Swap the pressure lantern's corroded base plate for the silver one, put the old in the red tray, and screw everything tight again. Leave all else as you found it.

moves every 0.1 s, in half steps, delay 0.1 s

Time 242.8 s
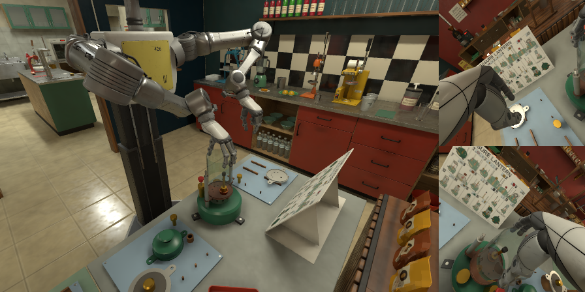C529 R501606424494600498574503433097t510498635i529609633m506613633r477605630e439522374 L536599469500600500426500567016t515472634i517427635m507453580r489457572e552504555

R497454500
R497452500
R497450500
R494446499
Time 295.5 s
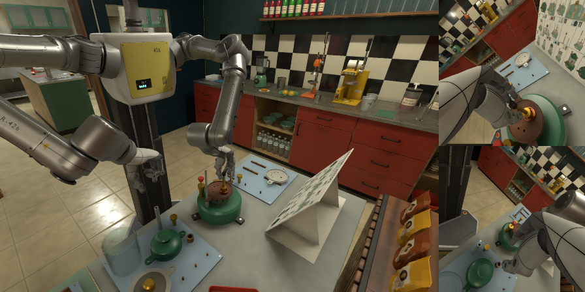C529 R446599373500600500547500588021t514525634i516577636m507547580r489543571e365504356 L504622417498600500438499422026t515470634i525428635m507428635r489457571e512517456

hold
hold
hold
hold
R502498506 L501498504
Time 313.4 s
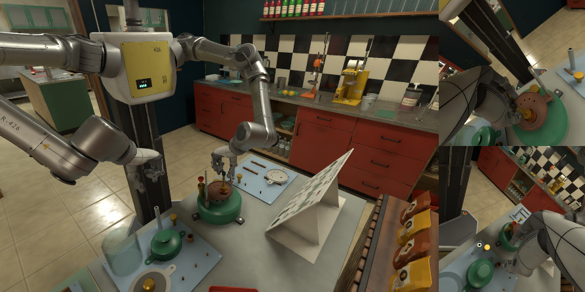C529 R446599373500600500547500588021t514525634i516577636m507547580r489543571e365503356 L505621417498600499571501429026t515471634i526428635m507428636r489457571e527524469

L497498502500608497500e445510454
L498498501500608497500
L498496501500606497500
L498496504500596497500e472480476
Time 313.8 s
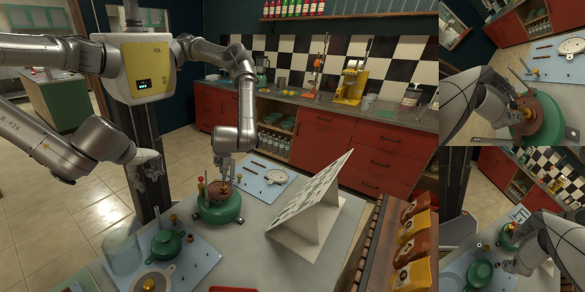C529 R446599373500600500547500588021t514525634i516577636m507547580r489543571e365504356 L505622417498600499497499400026t515471634i526428635m507428636r489457571e516523460

L497496502500558497500
hold
L501498502500502500500
hold
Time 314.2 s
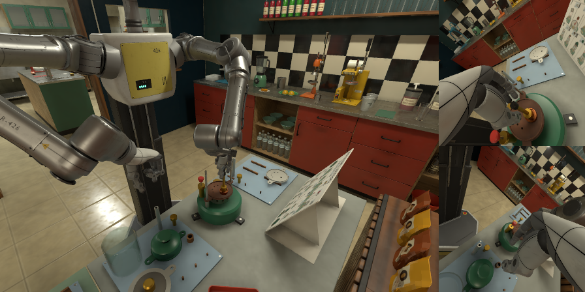C529 R446599373500600500547500588021t514525634i516577636m507547580r489543571e365504356 L504621417499600500462500407026t515471634i526428635m507428636r489457571e513519457

hold
hold
Lm500501499
Lt501497500i500503500m500505499
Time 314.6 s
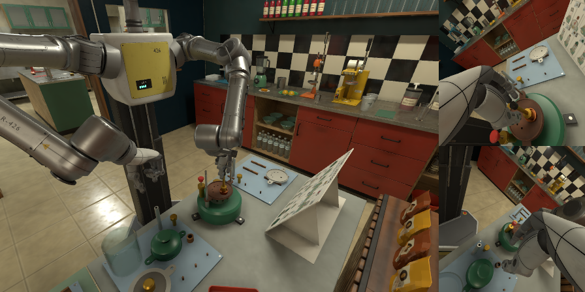C529 R446599373500600500547500588021t514525634i516577636m507547580r489543571e365504356 L504621417499600500463500407026t515471634i526428635m507428636r489457571e513519457

Lt501495500i500504500m500506500
Li500505500
Lt501496500i500505500m500505500
Lt501497500i500505500m500505500
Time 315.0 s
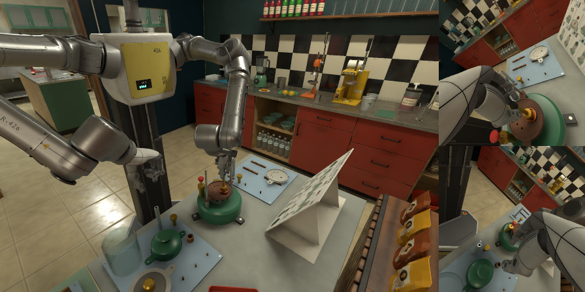C529 R446599373500600500547500588021t514525634i516577636m507547580r489543571e365504356 L504621417499600500463500407017t516466634i526433635m507434636r489457571e513519457

Lt501497500i500505500m500505500
Lt501497500i500505500m500505500
Lt500501500i500505500m500500499
hold
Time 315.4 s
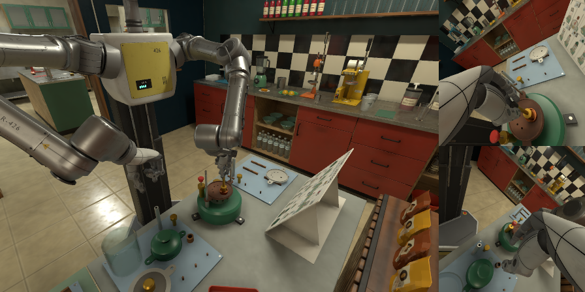C529 R446599373500600500547500588021t514525634i516577636m507547580r489543571e365504356 L504621417499600500463500407010t516464634i526438636m507438636r489457571e513519457

Lt500494499i499502499m499504498r500500499
Lt501489497i498504498m499507498r500500497
Lt501492498i499503498
L500498503500486500500t500492497i499504498r500500497
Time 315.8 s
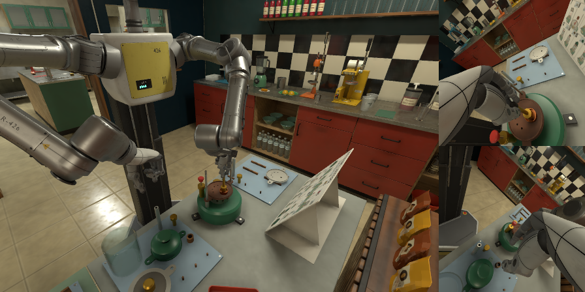C529 R446599373500600500547500588021t514525634i516577636m507547580r489543571e365504356 L504621417499600500463500407008t516463634i526439635m506438635r489456570e513519457

L500498503500466500500t500492497r500500497
L501498504500440500500t500492497m500506497r500500497
L501498504500416500500t500492498r500500497
L501498504500402500500t500491498i499505499m500507497r500499497
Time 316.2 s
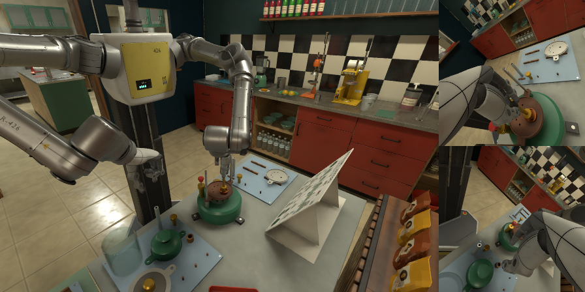C529 R446599373500600500547500588021t514525634i516577636m507547580r489543571e365504356 L504621417499600500496500400008t516462634i526439635m506439635r489456566e515523459

L501498504500400500500t500490497i499506498r500499497
L502498506500400500500t500488497m500508497r500499497
L502498506500398500500t500488496
L502498506500398503500t500488496m500508496r500499498
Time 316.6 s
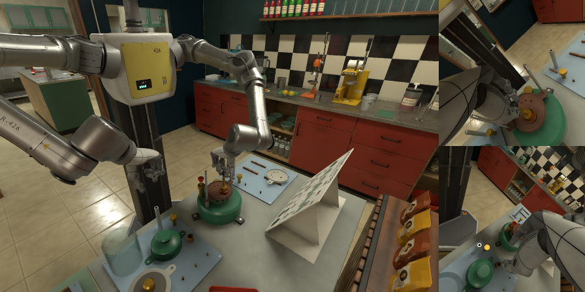C529 R446599373500600500547500588021t514525634i516577636m507547580r489543571e365504356 L505621417500600500566500425007t516462634i526440635m507439636r489455562e524530467

L502498506500398503500t500488496
L500498507500400500500t500488496r500498499
L500498507500400500500t500488496e555494581
L500498507498398501500t500488496m499509496
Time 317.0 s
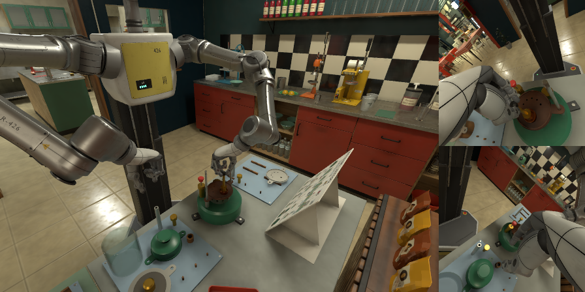C529 R446599373500600500547500588021t514525634i516577636m507547580r489543571e365504356 L504621417500600501600500492007t516462634i526440635m507439635r489454560e538532483

L500498507498398501500t500488496
L499498508498400501500t500488496
L498498507498400501500t500488496
L495498506498398501500t500489496i498506498
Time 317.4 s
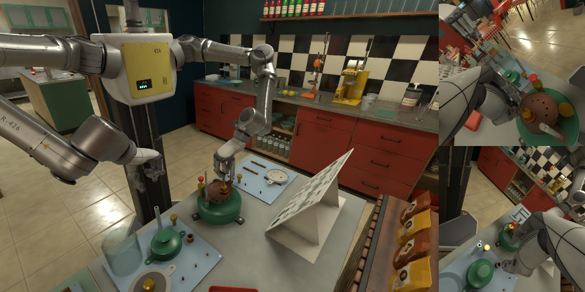C529 R446599373500600500547500588021t514525634i516577636m507547580r489543571e365504356 L505621417499600501577500564006t517462634i526439635m507439635r489453560e547526499

L494498505498400501500t500489496
L492496503500400500500t499488496e450394415
L492496503500400500500t500487496e443422413
L495496504500400497500t500486496i499503499m500507497e461470439
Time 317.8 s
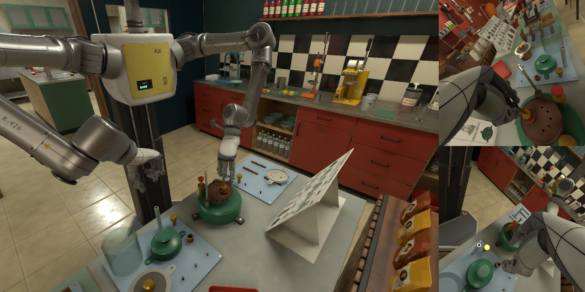C529 R447599373500600500547500588021t514525634i516577636m507547580r489543571e365504356 L504621417497600500511500599007t516464634i526441635m506440635r489453560e543506490

L496496505502400496500t500485496e483524468
L498498507502400496500t500484495m500506497e501564489
L498500507502400496500t500485495e490574477
L496500505505400496500t500486495m499507496
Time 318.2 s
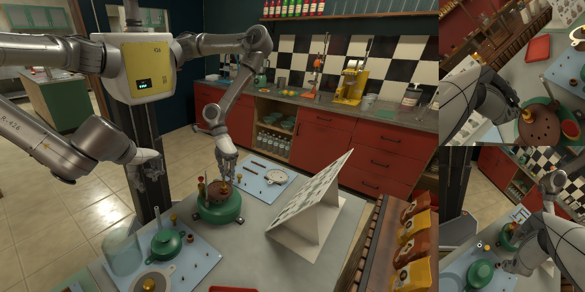C529 R446598373500600500547500588021t514525634i516577636m507547580r489543571e365504356 L504621417497600499438499579007t516463634i526440635m507440635r489453560e539509484

L495498504505400496500t499487495i499505498
L496498501503400498500t499487496e456536443
L497498502503400498500t499487496
L497496502503426498500t499487496
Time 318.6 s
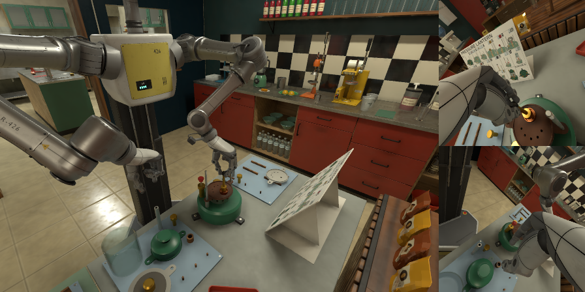C529 R446599373500600500547500588021t514525634i516577636m507547580r489543571e365504356 L504621417498600499401498514007t516463634i526440635m506440634r489453560e532519474

L497498502503468498500t499487496
Lt499487496
Lt499487496
Lt499487496
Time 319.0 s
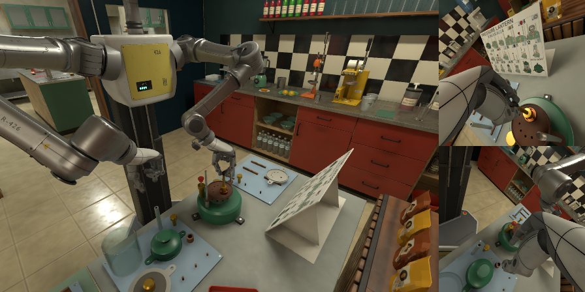C529 R446599373500600500547500588021t514525634i516577636m507547580r489543571e365504356 L504621417498600500400498490006t516462634i526439635m506440634r489453560e529523470

Lt498488496
Lt498488496
L498498501t498488496
Lt498488496
Lt498488496
Lt498488496
Lt498488496
L498498501497502500500t498491497i499504499m500505498
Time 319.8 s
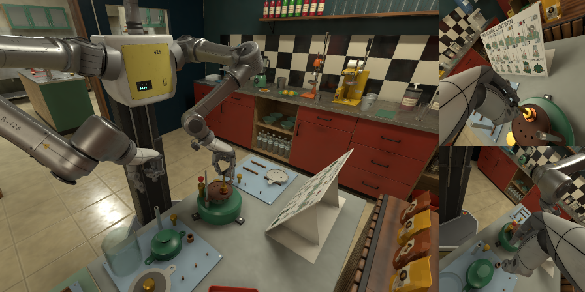C529 R446599373500600500547500588021t514525634i516577636m507547580r489543571e365505356 L504621417499600501400499491006t517462634i526439635m506440635r489453560e528523470

L498498501497510500500t499498500i500501500m500501500
L498498501500522500500t500501500i500499500m500500499
L498498501500540500500m500499500
L498500501498560501500t500501500i500499500e521480521
